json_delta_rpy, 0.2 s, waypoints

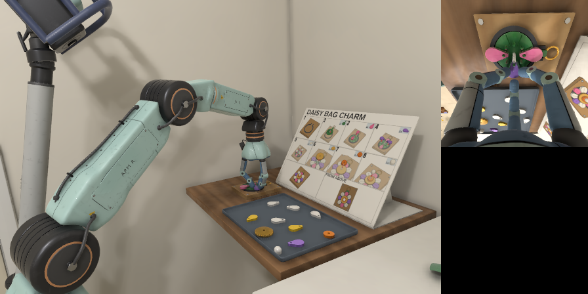R 571 207 41, 0 -1 -100, 83 -55 1, 17, tips 0 -17 147, 14 8 147, -14 8 146. Base. Camera 27 -596 390, 45 87 -22, 88 -47 -7

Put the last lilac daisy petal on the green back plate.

{"arm": {"position": {"x": 0.1, "y": 0.0, "z": 0.1}, "grip": 0.14, "thumb": {"thumb_x": 0.0, "thumb_y": -1.0, "thumb_z": 0.0}, "index": {"index_x": 1.1, "index_y": 1.3, "index_z": 0.5}, "middle": {"middle_x": -1.5, "middle_y": 1.0, "middle_z": 0.4}}, "base": {"forward": -0.1, "left": 0.1, "turn_left": 0.0}}
